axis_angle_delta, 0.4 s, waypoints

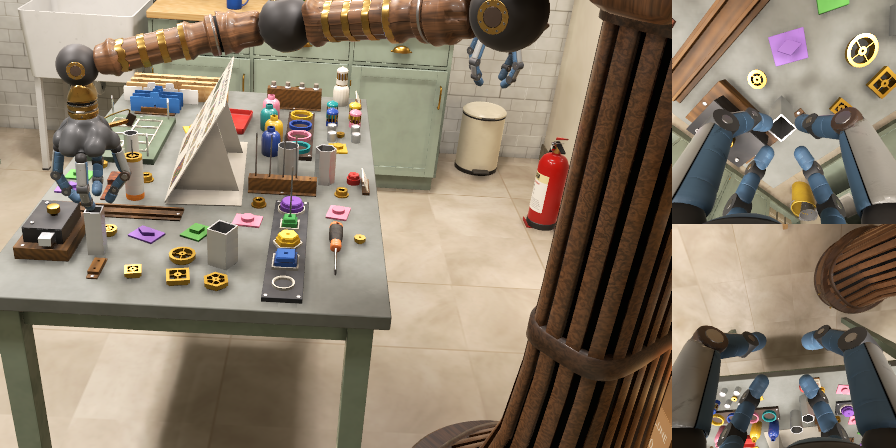R 525 -299 308, 0 0 -100, 0 100 0, 69, tips 0 -45 179, 44 0 179, 0 44 179, -44 0 179. L 720 721 141, -1 -1 -100, -57 -82 2, 46, tips 0 33 179, 33 0 179, 0 -33 179, -33 0 179. Base. Camera -680 1238 872, 67 -57 -48, -62 -78 6

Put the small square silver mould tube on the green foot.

right position: 0.0 -0.2 0.0; gripper: 6.9; index: 0.0 0.0 0.0; middle: 0.0 0.1 0.0; ring: -0.1 0.0 0.0
left position: 0.3 0.2 -0.4; rotation: 0.39 -0.92 -0.02 0.9; gripper: 4.7; thumb: 0.0 0.0 0.0; index: 0.0 0.0 0.0; middle: 0.0 0.0 0.0; ring: 0.1 0.0 0.1
